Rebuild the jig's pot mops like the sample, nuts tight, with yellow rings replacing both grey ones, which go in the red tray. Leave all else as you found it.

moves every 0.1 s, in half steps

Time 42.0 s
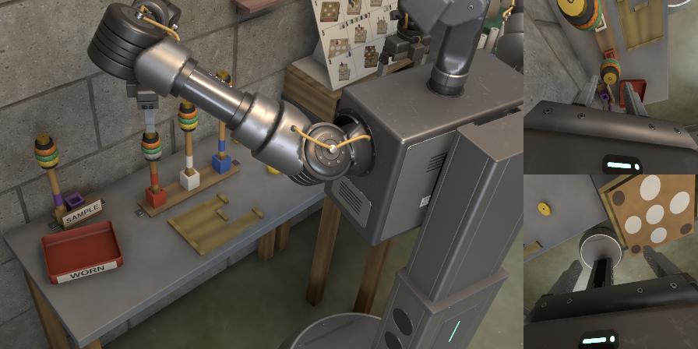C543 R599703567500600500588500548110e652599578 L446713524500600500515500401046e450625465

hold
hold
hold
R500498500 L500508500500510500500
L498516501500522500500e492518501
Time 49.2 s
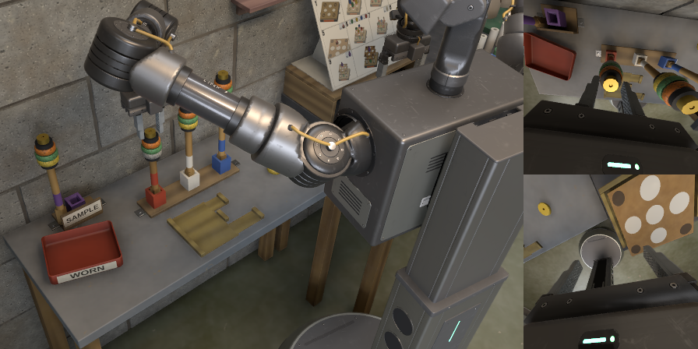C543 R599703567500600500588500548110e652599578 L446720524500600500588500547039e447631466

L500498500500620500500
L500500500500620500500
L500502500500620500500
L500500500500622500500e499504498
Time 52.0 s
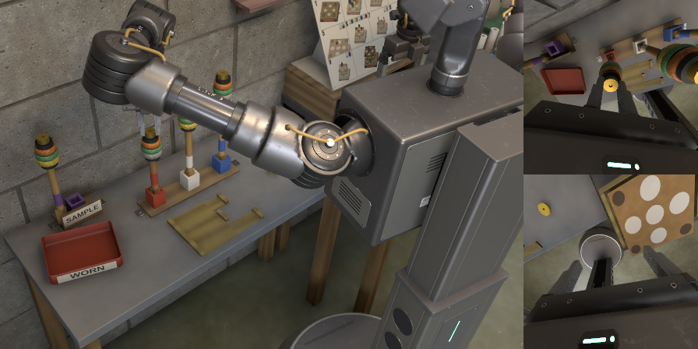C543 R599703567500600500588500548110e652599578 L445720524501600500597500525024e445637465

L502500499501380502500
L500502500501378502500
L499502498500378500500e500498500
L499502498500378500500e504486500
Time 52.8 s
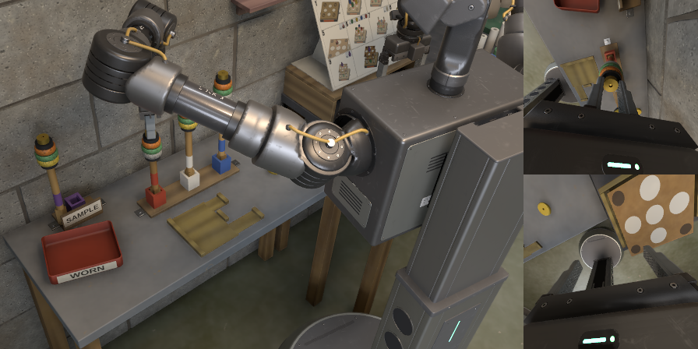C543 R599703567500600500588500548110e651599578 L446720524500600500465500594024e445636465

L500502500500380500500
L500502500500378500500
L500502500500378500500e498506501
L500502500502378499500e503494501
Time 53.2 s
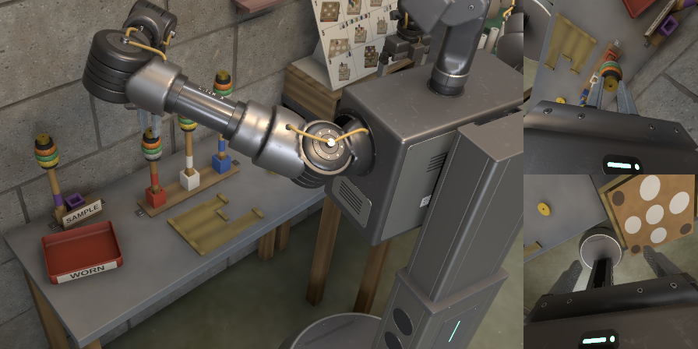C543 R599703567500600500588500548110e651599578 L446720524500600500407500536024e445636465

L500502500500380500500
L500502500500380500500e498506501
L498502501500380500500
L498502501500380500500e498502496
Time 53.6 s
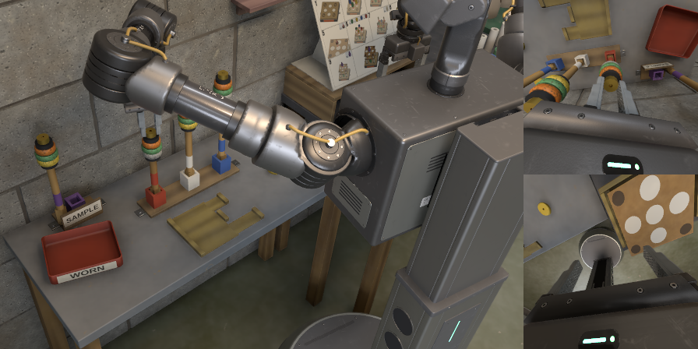C543 R599703567500600500588500548110e651599578 L446720524500600500410500456024e445637465

L499502498500386500515e502494499
L499502498501426502500
L500502500501468502500
L500502500500494500500
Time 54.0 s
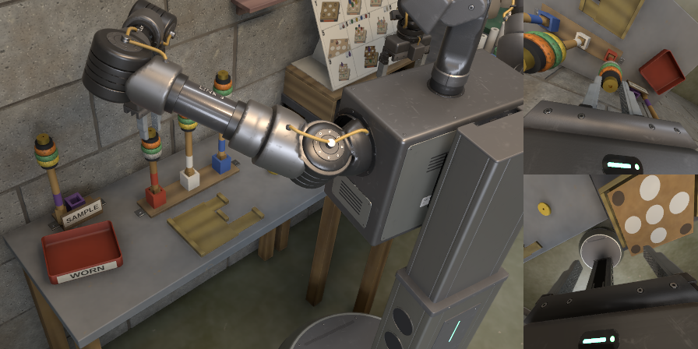C543 R599703567500600500588500548110e651599578 L446720524500600500446500416039e445636465

hold
hold
hold
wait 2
L500500500500546500500e503492503
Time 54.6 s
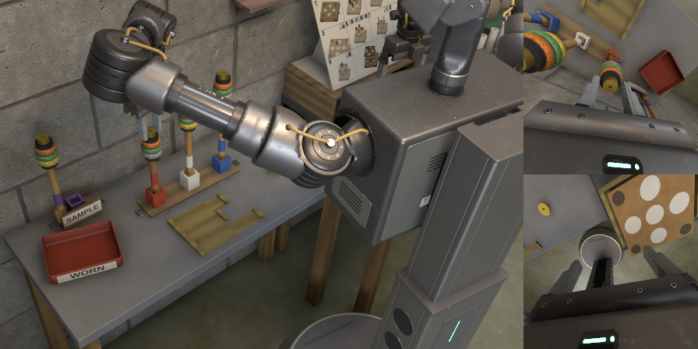C543 R599703567500600500588500548110e651599578 L446720524500600500446500416039e445636465

L500500500500594500500
L500500500500620500500e506486504
L500500500500620500500
L500498500500620500500
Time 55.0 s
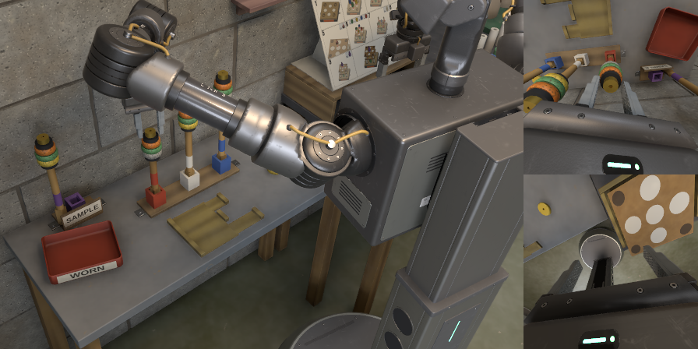C543 R599703567500600500588500548110e651599578 L446720524500600500404500472039e446634465

L500500500500622500500e507484501
L500500500500622500500
L499500498498620501500
L502498499498620501500
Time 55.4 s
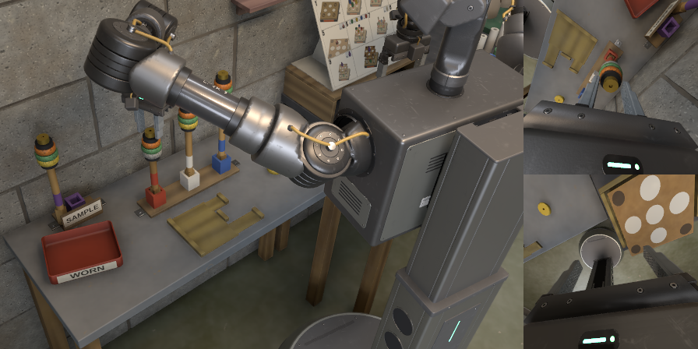C543 R599703567500600500588500548110e652599578 L445720524500600500415500553039e447631466

L500500500500620500500e497502499
L500500500500620500500
L499500498500622500500
L500500500500622500500e499504498
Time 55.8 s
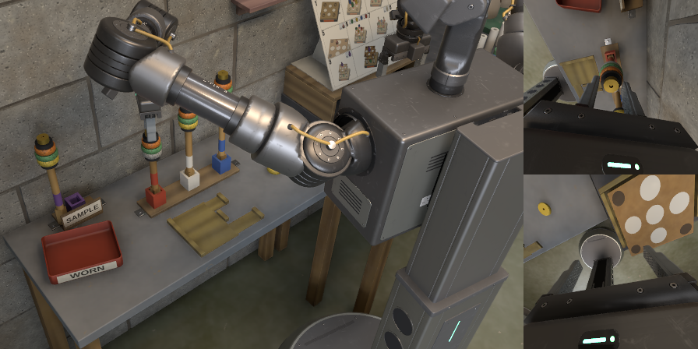C543 R598703567500600500588500548110e651599578 L445720524500600500483500598039e447631466

L501500502500620500500
L500500500500620500500
L500500500500622500500e499500498
L500500500500620500500
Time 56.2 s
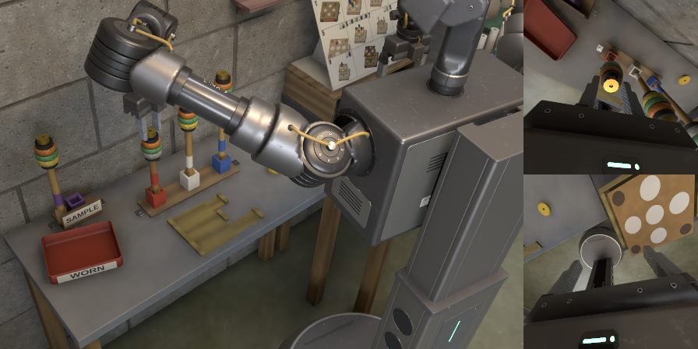C543 R599703567500600500588500548110e652599578 L445720524500600500561500579039e447631466

L500500500500620500500
L500498500500620500500
L502498499500622500500e497506499
L502500499500622500500
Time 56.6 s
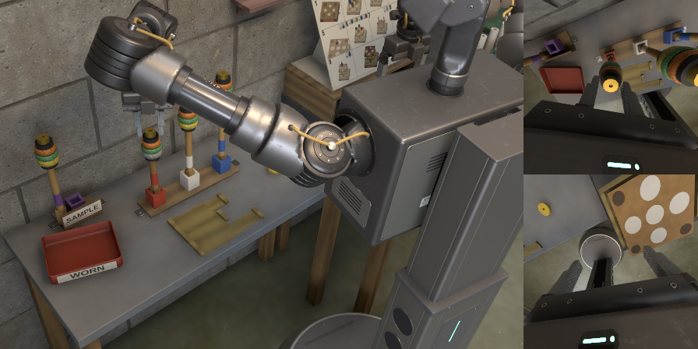C543 R599703567500600500588500548110e651599578 L446720524500600500600500507039e447631466

L499502498500620500500
L500500500500620500500
L500498500500620500500e500502500
L501498502500620500500
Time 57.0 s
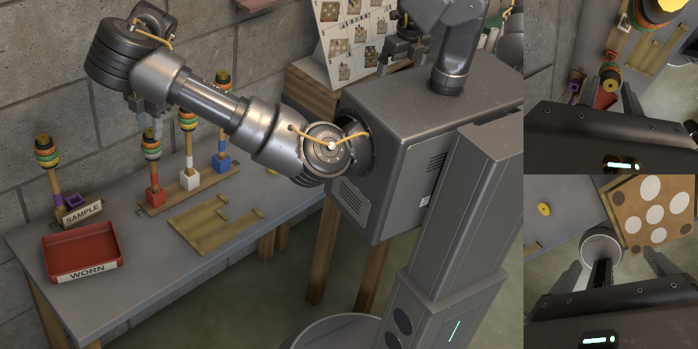C543 R599703567500600500588500548110e651599578 L446720524500600500573500431039e447631466

L500500500500622500500
L500500500498622501500
L500500500500614500500
L500500500500576500500
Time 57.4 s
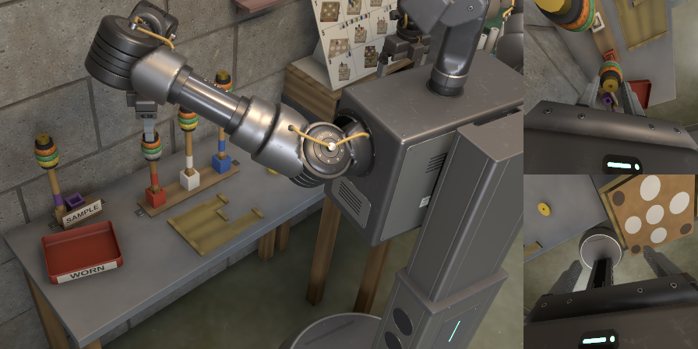C543 R599703567500600500588500548110e652599578 L445720524500600500499500400039e448630466

L500500500500532500500
hold
L500500500500500500461
hold
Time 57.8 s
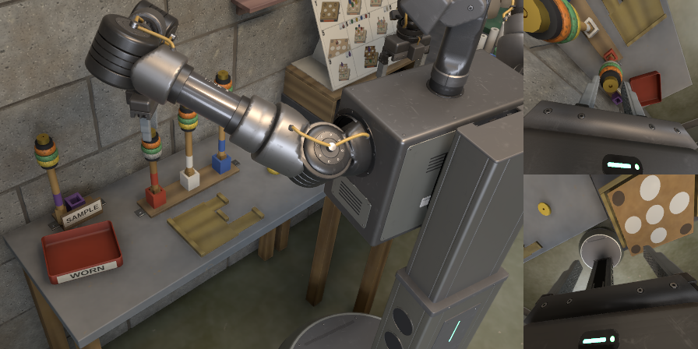C543 R599703567500600500588500548110e652599578 L445720524500600500485500401039e448630466

hold
hold
hold
hold
L500498500500492500500
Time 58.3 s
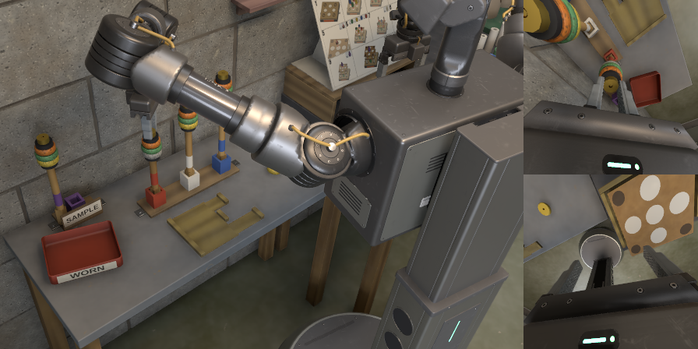C543 R599703567500600500588500548110e652599578 L445720524500600500485500401024e448630466

L500498500500452500500
L500498500500410500500
L502500499500384500500
L502500499500380500500
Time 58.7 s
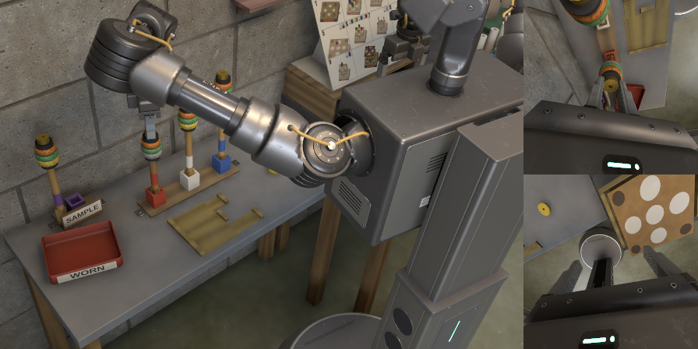C543 R599703567500600500588500548110e652599578 L445720524500600500535500406024e447632466

L501500497500380500500
L500500500500378500500e496510500
L500500500500380500500
L500500500500378500500
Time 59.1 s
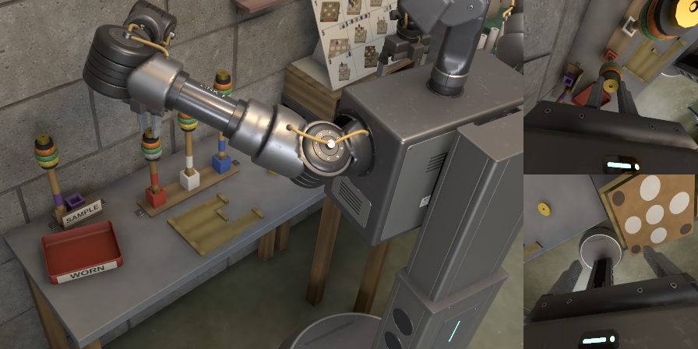C543 R599703567500600500588500548110e651599578 L446720524500600500593500463024e446635465

L500500500500380500500
L500500500501378502500e497508499
L500500500501380502500e502494499
L500500500501380502500e504488498
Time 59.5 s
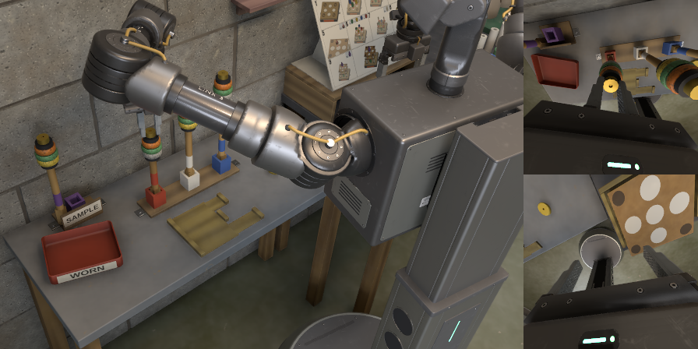C543 R599703567500600500588500548110e651599578 L446720524500600500590500544024e445636465

L500500500500380500500
L500500500500378500500
L500500500500378500500e501500502
L499500498500380500500e503492503
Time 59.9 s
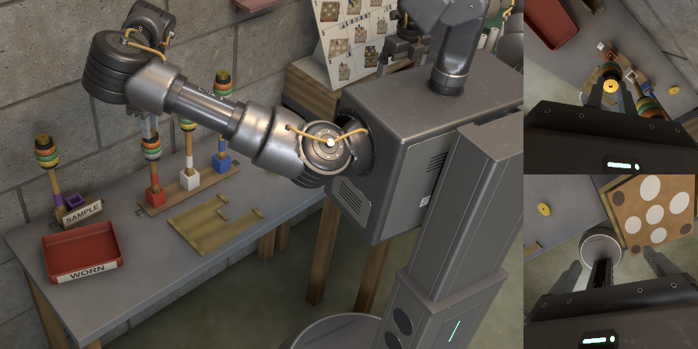C543 R599703567500600500588500548110e651599578 L445720524500600500527500596024e445636465

L502500499500378500500
L502500499500378500500
L500500500500378500500e501498502
L499500498500378500500e505488502
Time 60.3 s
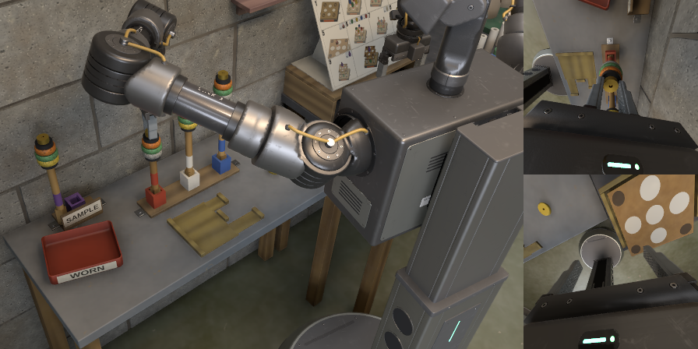C543 R599703567500600500588500548110e651599578 L446720524500600500447500585024e445637465

L500500500500378500500
L500500500500380500500
L500500500500380500500e498504501
L500500500500380500500e503490501
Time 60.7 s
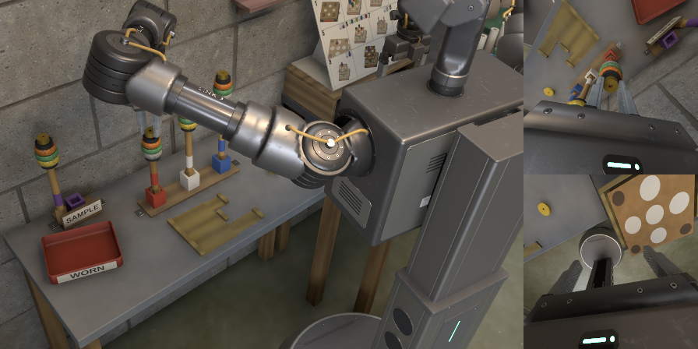C543 R599703567500600500588500548110e652599578 L446720524500600500402500517024e445637465

L500500500500378500500
L500500500500378500500e499502498
L500500500500380500500
L500500500500388500500
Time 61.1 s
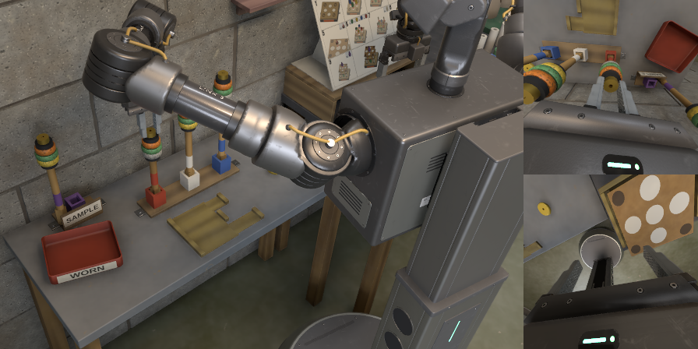C543 R599703567500600500588500548110e652599578 L446720524500600500421500438024e445637465

L500500500501426502500
L499500498501468502500
hold
L500500500500500500500
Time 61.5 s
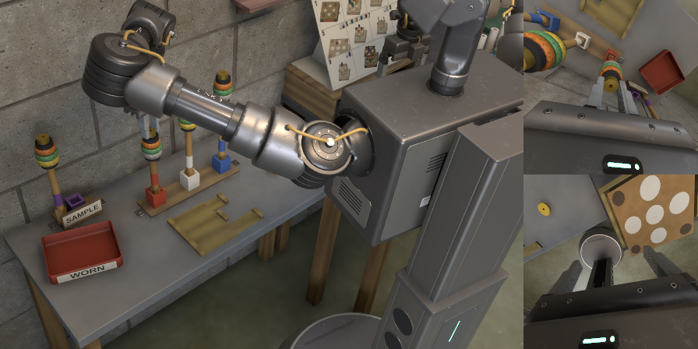C543 R599703567500600500588500548110e652599578 L446720524500600500446500416024e444638465

hold
L500500500500500500515
hold
hold
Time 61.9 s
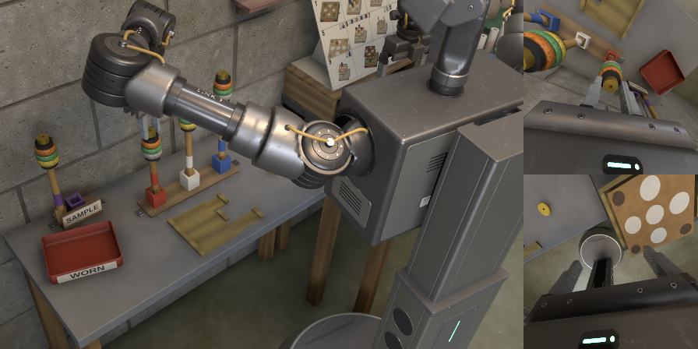C543 R599703567500600500588500548110e652599578 L446720524500600500446500416038e444638465

hold
hold
hold
L500500500500524500500
L500500500500570500500e503490503
